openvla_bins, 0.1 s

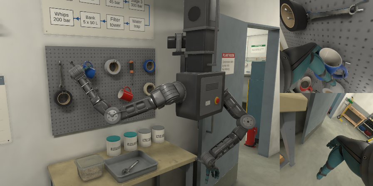R 503 617 1465, -5 99 16, 71 -8 70, 96, tips 15 -12 123, 21 106 124, 4 106 125, -13 107 122. L -379 -152 1450, 36 -42 84, 57 -61 -55, 96, tips 15 12 123, 21 -104 125, 4 -106 125, -12 -107 121. Base. Camera 1601, -1 -99 -16

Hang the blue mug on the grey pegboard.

128 128 128 128 128 128 255 128 128 128 128 128 128 128 128 128 128 128 128 125 133 118 128 128 128 255 128 128 128 128 128 128 128 128 128 128 128 128 128 128 128
